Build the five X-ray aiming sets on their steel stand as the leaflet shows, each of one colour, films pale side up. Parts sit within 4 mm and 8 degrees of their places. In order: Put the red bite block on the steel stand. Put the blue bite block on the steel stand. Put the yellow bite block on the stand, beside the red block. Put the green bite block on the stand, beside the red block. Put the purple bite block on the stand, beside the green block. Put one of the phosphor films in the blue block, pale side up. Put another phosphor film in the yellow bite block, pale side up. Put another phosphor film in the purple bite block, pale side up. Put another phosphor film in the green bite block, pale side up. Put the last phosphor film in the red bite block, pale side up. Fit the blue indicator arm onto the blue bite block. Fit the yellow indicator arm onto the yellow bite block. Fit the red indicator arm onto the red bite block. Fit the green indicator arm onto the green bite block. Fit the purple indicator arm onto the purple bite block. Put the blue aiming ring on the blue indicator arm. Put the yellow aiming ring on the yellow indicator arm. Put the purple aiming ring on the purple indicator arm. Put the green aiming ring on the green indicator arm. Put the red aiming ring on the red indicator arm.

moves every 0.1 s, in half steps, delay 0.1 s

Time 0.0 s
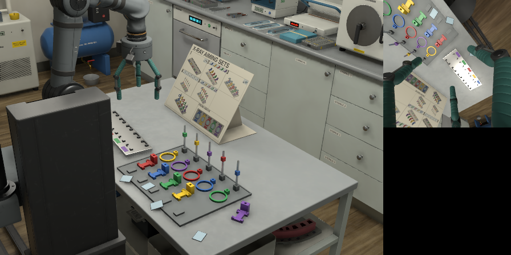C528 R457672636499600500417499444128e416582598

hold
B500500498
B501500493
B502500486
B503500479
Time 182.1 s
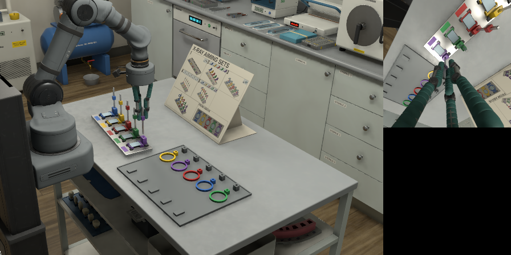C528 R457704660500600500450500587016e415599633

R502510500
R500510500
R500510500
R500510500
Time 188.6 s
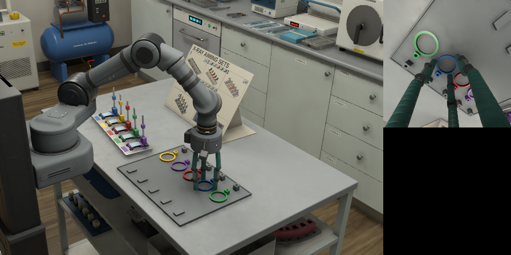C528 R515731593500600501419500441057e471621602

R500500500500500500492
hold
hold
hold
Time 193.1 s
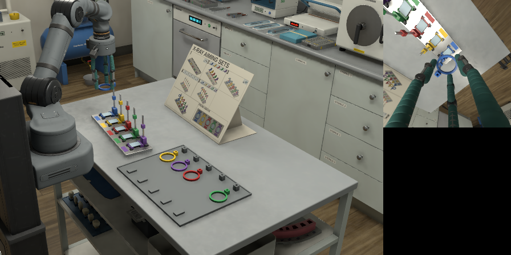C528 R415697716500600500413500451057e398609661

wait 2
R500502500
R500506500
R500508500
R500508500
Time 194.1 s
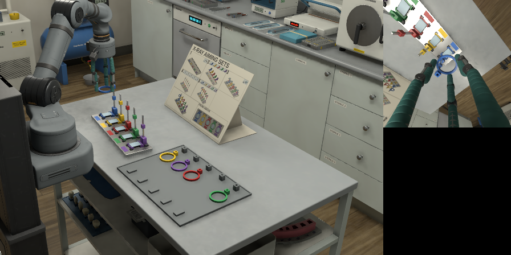C528 R415700716500600500413500451057e398610662

R500512500
R500510500
R500510500
R500512500
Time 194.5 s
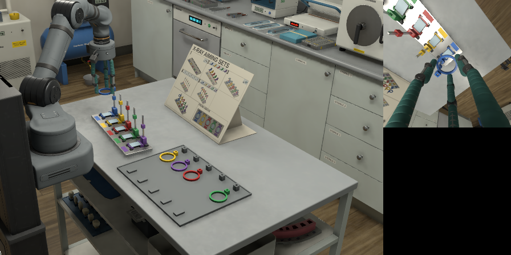C528 R415702716500600500413500451057e398611662

R500512500
R500512502
R500510502
R500510500
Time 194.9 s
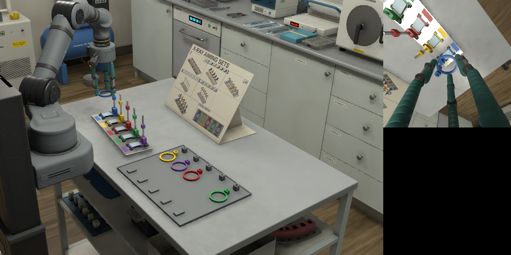C528 R415705716500600500413500451057e398612663

R500510500
R500512500
R500510500
R500508500
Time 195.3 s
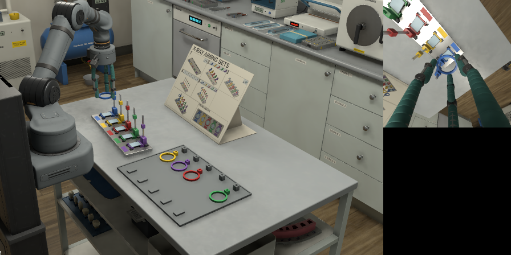C528 R415707716500600500413500451057e398613664

R500504500
hold
hold
R500500500500500500510
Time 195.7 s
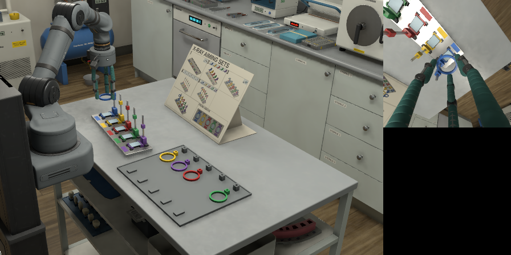C528 R415708716500600500413500451057e398613664

hold
hold
hold
R500496500
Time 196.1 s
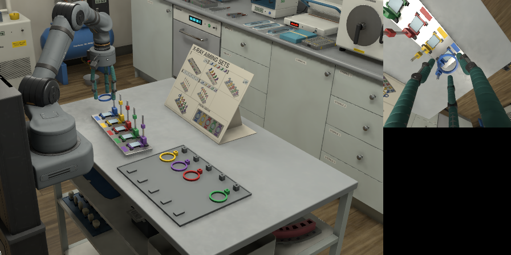C528 R415708716500600500413500451067e398613664

R500470500
R505440493e497480481
R534428462500498500500e506466458
R563432426500496500503
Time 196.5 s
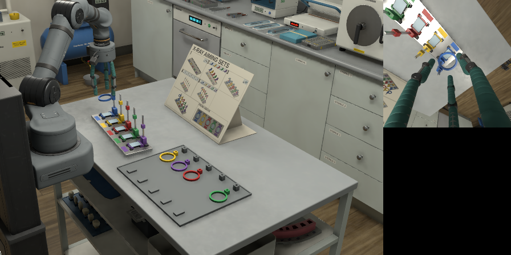C528 R416699715500600500413501451067e398608659

R585452401500496502500
R594474390498496502500
R599488387496496501500
R599494385496496499500
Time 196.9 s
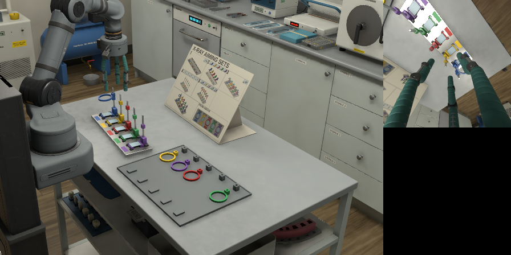C528 R435690693500600502415501448070e405599644

R599498383498496500500
R597502385498494502500e540492457
R599508385
R597514386496496499500
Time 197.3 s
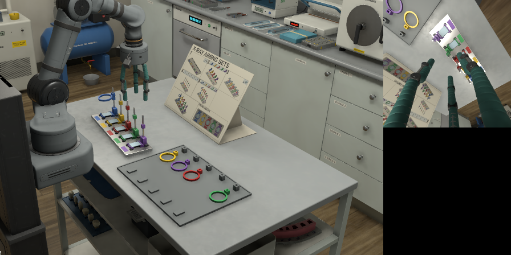C528 R453690672499600502416500445070e411596635

R597522386496496499500
R594534390496496499500
R578564406498496500500
R559594428
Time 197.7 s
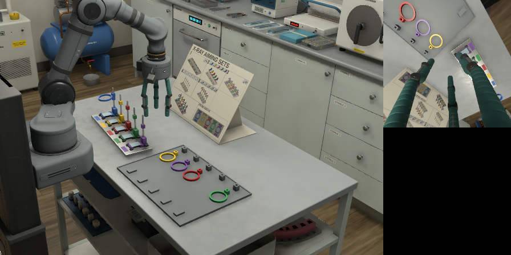C528 R474695648498600501418499442070e425597628

R532612460e563548499
R510616487e549554509
R498592502
R498562502
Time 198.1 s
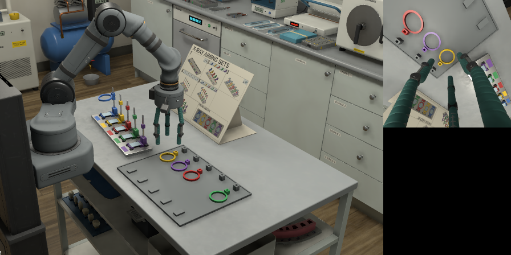C528 R482720637497600500419498442070e442608628

R498532502
hold
hold
R500500500
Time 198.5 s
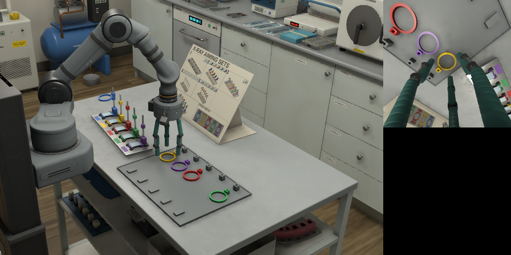C528 R482726637498600500419499442070e443610628

R502502500
R500508500
R500516500500498498500
R500524500
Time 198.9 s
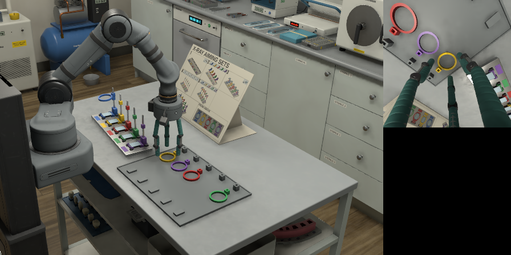C528 R482727637499600500419499442070e444611628

R500526500
R500518500
R500508500
R500502500
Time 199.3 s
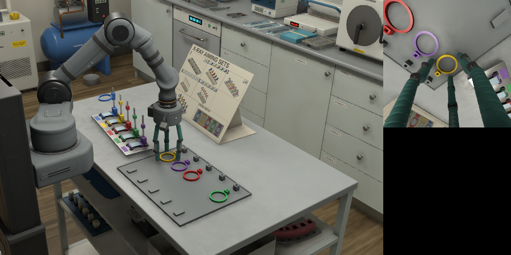C528 R482731637499600500419500441070e445613629

hold
R500500500500500500482
hold
hold
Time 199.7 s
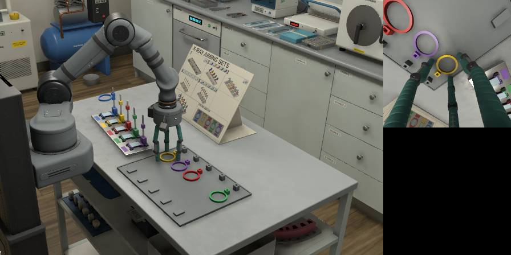C528 R482732637500600500419500441067e446613629

hold
hold
hold
R500500500500500500492
